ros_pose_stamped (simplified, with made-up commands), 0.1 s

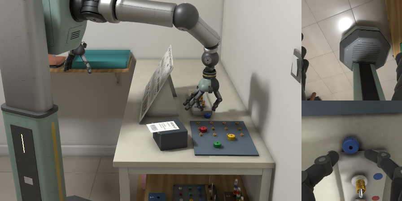R 368 -609 50, 0 0 -100, -45 89 0, 36, tips 0 -28 145, 23 98 133, 0 26 146, -23 102 129. L 454 171 112, 0 0 -100, 0 -100 0, 126, tips 0 76 145, 23 -74 147, 0 -74 147, -23 -74 147. Base. Camera -1171 -1075 721, 83 41 -37, 44 -90 -1
right_pose: {position: {x: 0.3676, y: -0.6086, z: 0.0497}, orientation: {x: 0.229, y: -0.973, z: -0.001, w: 0.002}}
right_gripper: {position: 0.0360}
right_thumb: {thumb_x: 0.0000, thumb_y: -0.0279, thumb_z: 0.1448}
right_index: {index_x: 0.0230, index_y: 0.0978, index_z: 0.1333}
right_middle: {middle_x: 0.0000, middle_y: 0.0258, middle_z: 0.1463}
right_ring: {ring_x: -0.0230, ring_y: 0.1024, ring_z: 0.1290}
left_pose: {position: {x: 0.4536, y: 0.1706, z: 0.1119}, orientation: {x: -1.000, y: 0.000, z: 0.001, w: 0.000}}
left_gripper: {position: 0.1261}
left_thumb: {thumb_x: 0.0000, thumb_y: 0.0757, thumb_z: 0.1449}
left_index: {index_x: 0.0230, index_y: -0.0741, index_z: 0.1465}
left_middle: {middle_x: 0.0000, middle_y: -0.0741, middle_z: 0.1465}
left_ring: {ring_x: -0.0230, ring_y: -0.0741, ring_z: 0.1465}
base: {forward: 0.0000, left: 0.0000, turn_left: 0.000}

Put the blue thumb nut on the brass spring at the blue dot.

right_pose: {position: {x: 0.3676, y: -0.6086, z: 0.0498}, orientation: {x: 0.231, y: -0.973, z: -0.003, w: -0.007}}
right_gripper: {position: 0.0364}
right_thumb: {thumb_x: 0.0000, thumb_y: -0.0287, thumb_z: 0.1450}
right_index: {index_x: 0.0230, index_y: 0.1039, index_z: 0.1273}
right_middle: {middle_x: 0.0000, middle_y: 0.0261, middle_z: 0.1464}
right_ring: {ring_x: -0.0230, ring_y: 0.1026, ring_z: 0.1287}
left_pose: {position: {x: 0.4535, y: 0.1705, z: 0.1120}, orientation: {x: -1.000, y: 0.000, z: 0.001, w: 0.000}}
base: {forward: -0.0001, left: -0.0001, turn_left: 0.000}
